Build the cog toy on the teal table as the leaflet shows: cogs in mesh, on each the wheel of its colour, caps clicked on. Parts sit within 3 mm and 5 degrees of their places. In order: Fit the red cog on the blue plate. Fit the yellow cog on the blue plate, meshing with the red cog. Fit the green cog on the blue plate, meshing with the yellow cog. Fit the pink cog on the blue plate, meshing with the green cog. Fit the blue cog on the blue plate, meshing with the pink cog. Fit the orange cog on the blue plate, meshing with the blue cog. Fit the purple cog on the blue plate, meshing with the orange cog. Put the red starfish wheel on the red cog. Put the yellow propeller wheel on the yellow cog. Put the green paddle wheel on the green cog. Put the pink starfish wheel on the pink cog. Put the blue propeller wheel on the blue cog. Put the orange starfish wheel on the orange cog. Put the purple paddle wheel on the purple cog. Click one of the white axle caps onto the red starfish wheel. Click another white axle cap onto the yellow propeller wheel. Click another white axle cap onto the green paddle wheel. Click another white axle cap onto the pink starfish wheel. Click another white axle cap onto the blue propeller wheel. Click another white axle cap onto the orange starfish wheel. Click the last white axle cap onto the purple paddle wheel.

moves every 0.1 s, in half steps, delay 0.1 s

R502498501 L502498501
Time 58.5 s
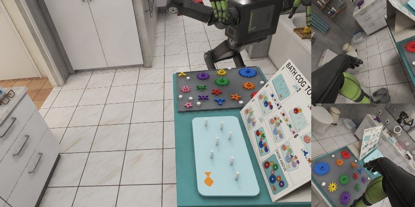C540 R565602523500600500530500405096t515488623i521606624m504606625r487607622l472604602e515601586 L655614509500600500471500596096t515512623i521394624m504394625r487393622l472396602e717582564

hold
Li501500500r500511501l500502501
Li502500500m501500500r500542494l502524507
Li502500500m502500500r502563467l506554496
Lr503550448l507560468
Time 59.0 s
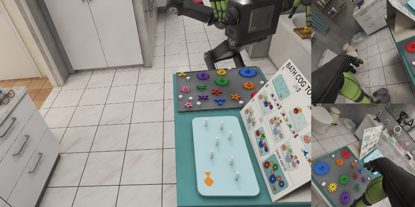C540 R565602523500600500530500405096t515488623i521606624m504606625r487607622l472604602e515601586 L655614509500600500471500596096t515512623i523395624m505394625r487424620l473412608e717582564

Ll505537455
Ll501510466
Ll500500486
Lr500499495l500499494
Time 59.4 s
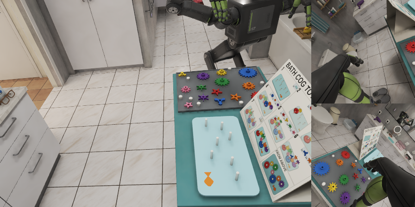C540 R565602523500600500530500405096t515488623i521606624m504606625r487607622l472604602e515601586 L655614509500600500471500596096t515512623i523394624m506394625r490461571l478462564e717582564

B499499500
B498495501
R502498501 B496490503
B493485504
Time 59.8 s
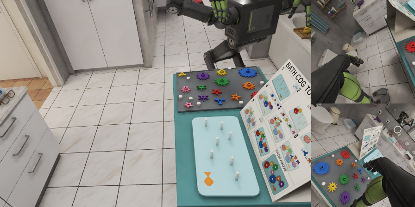C540 R564602523500600500530500405096t515488623i521606624m504606625r487607622l472604602e514601586 L654614509499600500471500596096t515512623i523394624m506394625r490460566l479461560e716582564

B490480505
B489475506
L500498503 B487471507
B485467508
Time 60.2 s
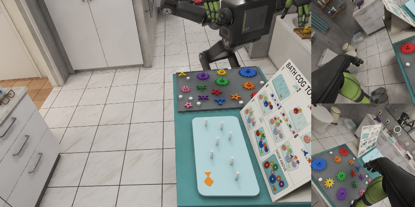C540 R555602523500600500532500405096t515488623i521606624m504606625r487607622l472604602e506601585 L645614511500600500469500595096t515512623i523394624m506394625r490460566l479461560e707582566

B483463509
B481458510
B479454511
B478451512
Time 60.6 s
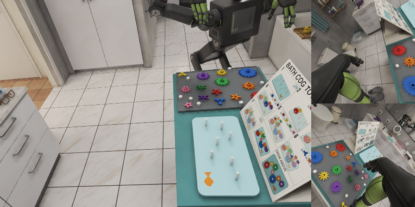C540 R540602523500600500534500406096t515488623i521606624m504606625r487607622l472604602e489601584 L630614513500600500466500594096t515512623i523394624m506394625r490460566l479461560e691582570

B477449513
B475445513
B474443514
B473441515
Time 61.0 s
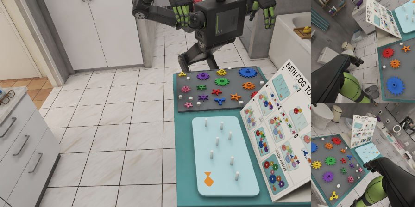C540 R518602522500600500538500407096t515488623i521606624m504606625r487607622l472604602e466601581 L609614516500600500463500593096t515512623i523394624m506394625r490460566l479461560e669582575

B473439515
B472437515
B471436515
B471436516
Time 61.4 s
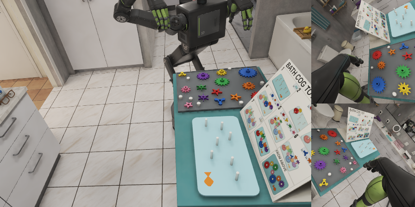C540 R493602520500600500542500409096t515488623i521606624m504606625r487607622l472604602e439601577 L584614518500600500459500591096t515512623i523394624m506394625r490460566l479461560e642582580

B472436516
B471435516
B471437515
B472438515
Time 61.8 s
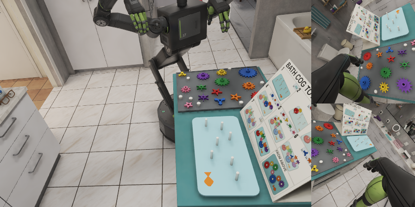C540 R467602517500600500546500411096t515488623i521606624m504606625r487607622l472604602e411601571 L559614519500600500454500589096t515512623i523394624m506394625r490460566l479461560e613582584

B473438515
B473440515
B474443514
B476446513
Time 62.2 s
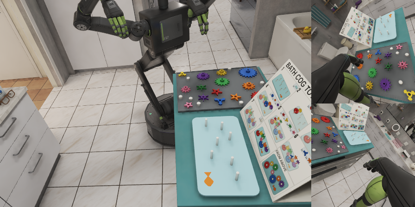C540 R443602513500600500550500414096t515488623i521606624m504606625r487607622l472604602e384601564 L534614519500600500450500587096t515512623i523394624m506394625r490460566l479461560e585582586

B477448513
B478451512
B479455511
B481458510
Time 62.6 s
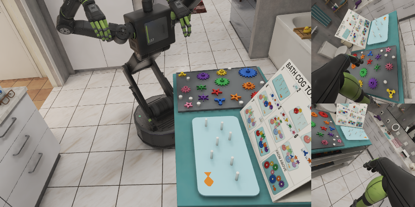C540 R423602509500600500553500415096t515488623i521606624m504606625r487607622l472604602e361601558 L514614518500600500447500585096t515512623i523394624m506394625r490460566l479461560e562582588

B483462509
B485466508
B487471507
B489476506
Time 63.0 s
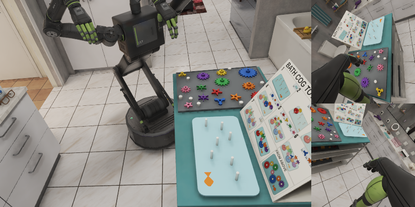C540 R408602505500600500556500417096t515488623i521606624m504606625r487607622l472604602e345601552 L499613517500600500445500583096t515512623i523394624m506394625r490460566l479461560e545582588

B490481505
B493485504
B495490503
B498495501
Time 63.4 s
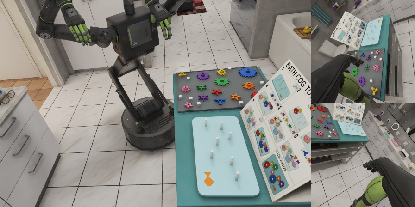C540 R401602503500600500557500418096t515488623i521606624m504606625r487607622l472604602e336601549 L492613517500600500444500583096t515512623i523394624m506394625r490460566l479461560e535582588

B500497501
B503495502
B507490505
B510483508
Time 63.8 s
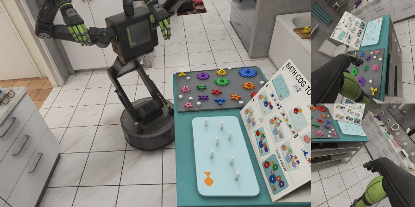C540 R401601502500600500557500418096t515488623i521606624m504606625r487607622l472604602e334601547 L491613516500600500443500582096t515512623i523394624m506394625r490460566l479461560e533582587

B513478510
B516473512
B519468514
B522463517
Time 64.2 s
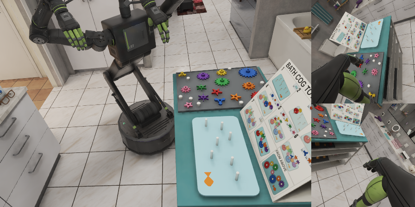C540 R399602489500600500560500420096t515488623i521606624m504606625r487607622l472604602e332601535 L489614506500600500441500580096t515512623i523394624m506394625r490460566l479461560e529582580

B525459519
B527455521
B530451522
B532448524
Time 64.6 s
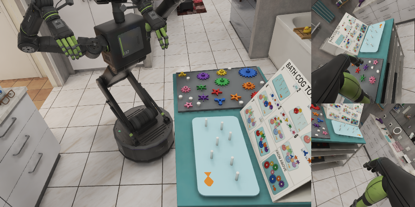C540 R398602467500600500565500424096t515488623i521606624m504606625r487607622l472604602e328601510 L486613489500600500436500577096t515512623i523394624m506394625r490460566l479461560e523582566

B533446525
B534443526
B536441527
B537439528
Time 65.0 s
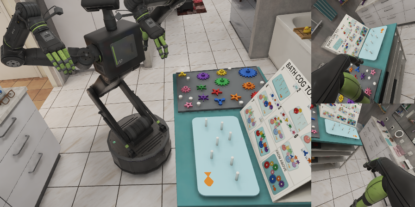C540 R398602439500600500570500429096t515488623i521606624m504606625r487607622l472604602e325601476 L484614467500600500430500572096t515512623i523394624m506394625r490460566l479461560e515582547

B538438528
B538438528
B538438529
B538439529
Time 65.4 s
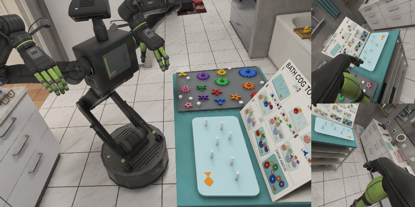C540 R400602406500600500576500435096t515488623i521606624m504606625r487607622l472604602e325601438 L484614442500600500424500565096t515512623i523394624m506394625r490460566l479461560e508582525

B537440528
B536441527
B535443526
B534445525
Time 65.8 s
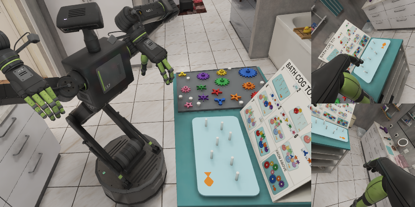C540 R406602375500600500581500442096t515488623i521606624m504606625r487607622l472604602e328601400 L486614418500600500419500559096t515512623i523394624m506394625r490460566l479461560e503582502

B532447524
B529451522
B527455521
B525459519
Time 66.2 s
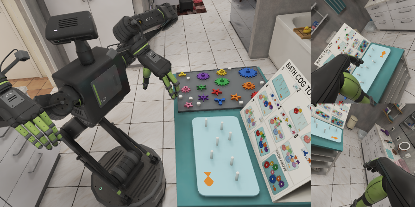C540 R412602349500600500585500447096t515488623i521606624m504606625r487607622l472604602e332601368 L489614397500600500415500553096t515512623i523394624m506394625r490460566l479461560e500582482

B523463517
B519468515
B516472513
B513477510
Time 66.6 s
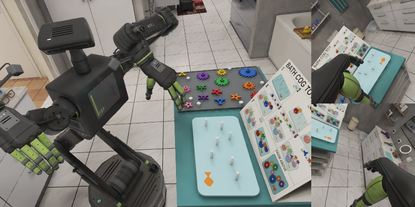C540 R418602331500600500588500452096t515488623i521606624m504606625r487607622l472604602e338601345 L493614384500600500413500549096t515512623i523394624m506394625r490460566l479461560e499582468

B510482507
B507488505
B504494503
hold
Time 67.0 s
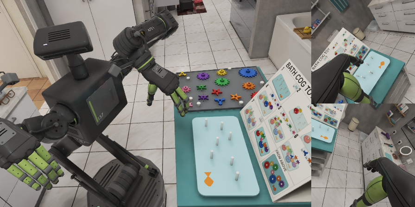C540 R420602324500600500589500454096t515488623i521606624m504606625r487607622l472604602e340601334 L494614377500600500412500547096t515512623i523394624m506394625r490460566l479461560e499582461

hold
hold
hold
hold
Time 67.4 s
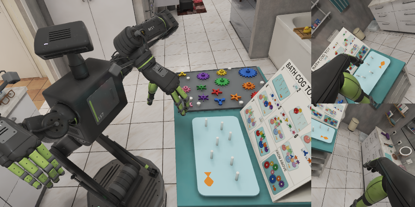C540 R421602324500600500589500454096t515488623i521606624m504606625r487607622l472604602e341601334 L494614378500600500412500547096t515512623i523394624m506394625r490460566l479461560e499582461

hold
hold
hold
L508502509t500489501i500515501m500512500
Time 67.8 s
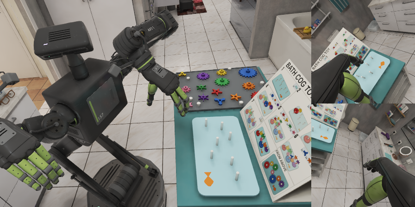C540 R420602324500600500589500454096t515488623i521606624m504606625r487607622l472604602e341601333 L494614378500600500412500547096t515512623i523394624m506394625r490460566l479461560e499582460

L516506518500498500500
L532512533t500486501i501512500m500512500
L547518547500496500500t500488500i501509500m500512500
L561524561500494500500t500489500i500505500m500511500
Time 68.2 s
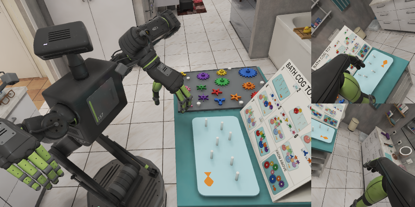C540 R420602324500600500589500454096t515488623i521606624m504606625r487607622l472604602e341601333 L499616383500600500411500546074t515498625i524410625m506407625r490460566l479461560e501584464

L572528570500494500500t500495500i500505500m500505500
L578528572500494500500t500497500m500502500e530528575
L579530570500494500500t501485499i499508500m500507499r500500498l500500498e523530574
L581530572502494501500t500494500i500503500m500504500r500500499l500500499e520534572
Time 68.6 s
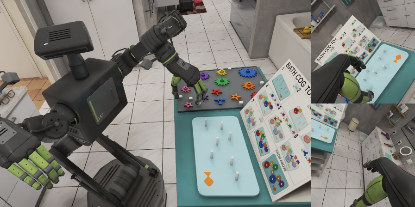C540 R421602324500600500589500454096t515488623i521606624m504606625r487607622l472604602e341601333 L514622397500600499409500541059t515490624i524417625m506416625r490460566l479461560e508590479

L582530570502492501500t500503500i500499500m500499500r500500501e518538570
L583530569500492500500r500500501l500500501e513536564
L583530566500494500500
L585532567500494500500i500499500
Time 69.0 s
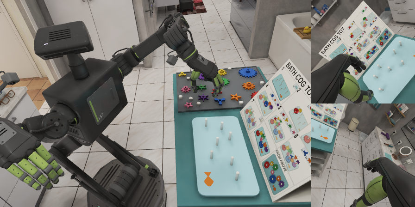C540 R421602324500600500589500454096t515488623i521606624m504606625r487607622l472604602e341601333 L532629412499600500407500537057t515489624i524418625m506417625r490460566l478461559e512597495

L586530565501492498500
L587530564501492498500
L587530561500494500500e498528542
L590532561498494499500
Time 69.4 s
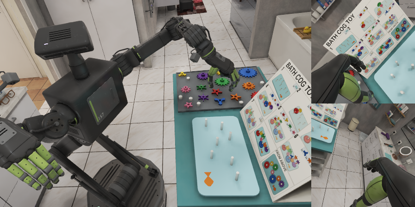C540 R421602324500600500589500454096t515488623i521606624m504606625r487607622l472604602e341601333 L550635426500600500405500532058t515490624i524417625m506416625r490460566l478461560e513606506

L591530559498492499500
L589530558500492500500
L591530556501494498500
L592532555500494497500e503518505
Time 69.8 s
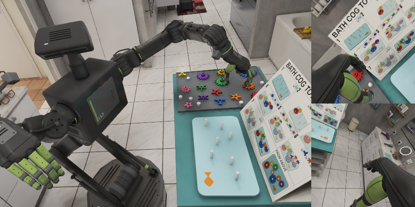C540 R421602324500600500589500454096t515488623i521606624m504606625r487607622l472604602e341601333 L570642439499600500404499527058t515490624i524417625m506416625r490460566l478461560e513612512

L592532552498492499500e505514497
L590538551500492500500
L586544545501494498500
L582556542500494497500
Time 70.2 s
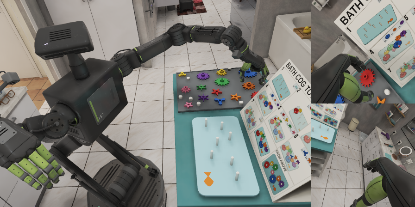C540 R421602324500600500589500454096t515488623i521606624m504606625r487607622l472604602e341601333 L589651451499600500402499522058t515490624i524417625m506416625r490460566l478461560e514616511

L572564534500494497500
L553568524
L533564513
L515546504
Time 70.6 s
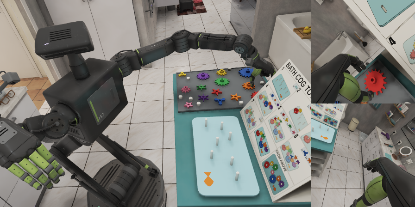C540 R421602324500600500589500454096t515488623i521606624m504606625r487607622l472604602e341601333 L603665458499600500402499519058t515490624i524417625m506416625r490460566l478461560e517623506

L504528501
L499512502
hold
hold
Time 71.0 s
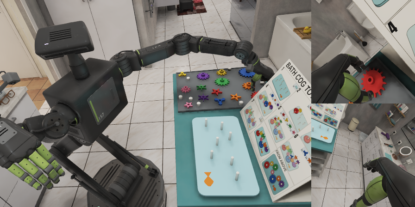C540 R421602324500600500589500454096t515488623i521606624m504606625r487607622l472604602e341601333 L604670458500600500402500519058t515490624i524417625m506416625r490460566l478461560e518626506

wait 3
L500496500
Le498488499
hold
hold
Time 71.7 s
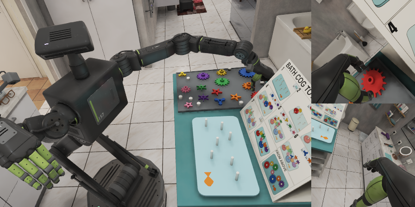C540 R421602324500600500589500454096t515488623i521606624m504606625r487607622l472604602e341601333 L604670458500600500402500519058t515490624i524417625m506416625r490460566l478461560e518625506

hold
L497520498t500494500i500506500m500506500
L495538496t500488500i500512500m500512500
L497534498t500488500i500512500m500512500
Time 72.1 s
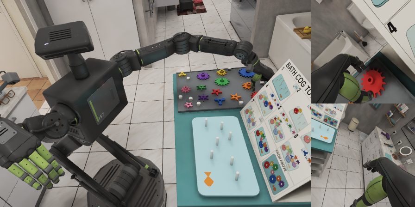C540 R421602324500600500589500454096t515488623i521606624m504606625r487607622l472604602e341601333 L604672458500600500402500519056t515489624i524418626m506418625r490460566l478461560e518625506

L500516500t500496500i500502500m500502500
Lt501482496i499508498m500508498r500499498l501500498
Lt500497499i500503499m500502499r499500500l501500500
Lt501483495i499512497m500510497r500500498l500500499
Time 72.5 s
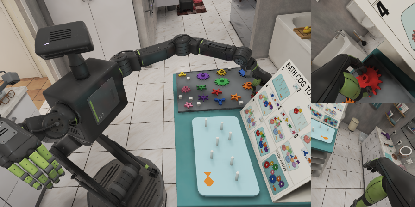C540 R421602324500600500589500454096t515488623i521606624m504606625r487607622l472604602e341601333 L604677457500600500402500519032t516476624i523429625m506428625r490460566l479461559e518628506

Lt499506502i501498501m500499501r500500501l500500501
Lt499502502i500501502m500502502
L499500502t499509502i500495501m500501502
Lm500504500
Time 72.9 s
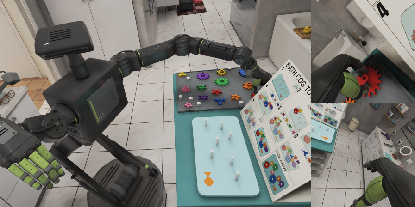C540 R421602324500600500589500454096t515488623i521606624m504606625r487607622l472604602e341601333 L604677457500600500402500519024t515472624i524433625m506433625r490460566l479461559e518628506

Lm500505500
Lt501495500i500502500m500501500
Lt501487497i500507499m500503498r500500498l500500498
L498498499t500495500i500509500m500502500r500501500l501500500
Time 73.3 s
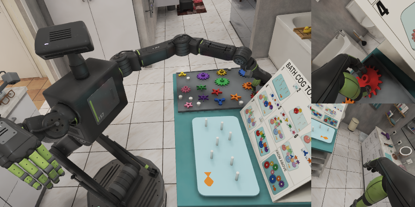C540 R421602324500600500589500454096t515488623i521606624m504606625r487607622l472604602e341601333 L604677458500600500402500519026t515475624i523431625m506437625r490460566l479461559e518628506

L498490499t500498501i500503501r500500501l500500501
L493478499t500502500i500498500m500499500r500500501l500500501
L473466502t501492497i500500499m500502498r500499498l500500499
L449462500500502500500t502482495i499509498m500509497r500500497l501500497
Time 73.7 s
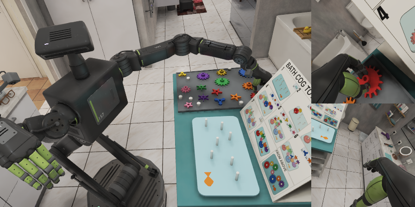C540 R421602324500600500589500454096t515488623i521606624m504606625r487607622l472604602e341601333 L603675457500600500402500519017t515470624i523436626m506439625r490460566l479461560e517627507

L423466498500506500500t501484496i499509498r500500497
L403472494499508502500t499505503i500501501m500498502r500500502l500500501
L394476485500508503500t499507503i501498501m500497502r500500502
L395482478500508503500t499510503i501497501m500495502r500500502
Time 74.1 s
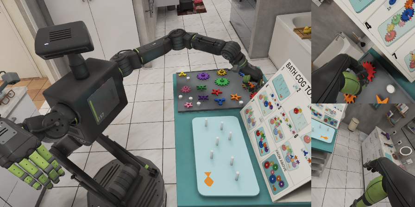C540 R421602324500600500589500454096t515488623i521606624m504606625r487607622l472604602e341601333 L588668456501600500403501522000t516457621i523443624m506445623r490460564l479461557e512624518

L431490481l500500501
L475496493
hold
hold
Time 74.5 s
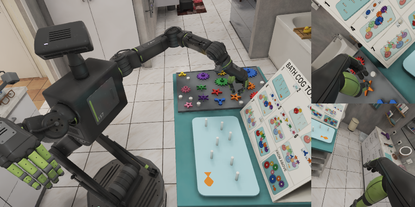C540 R420602324500600500589500454096t515488623i521606624m504606625r487607622l472604602e341601333 L573665453500600500403500526011t515466624i524440625m506440625r490460566l478461559e509624524

L509500502500500500500t500508500i500492500m500492500
L520502503500498500500t500520500i500481500m500480500
L542506505t500522500i500479500m500478500
L561510507500496500500
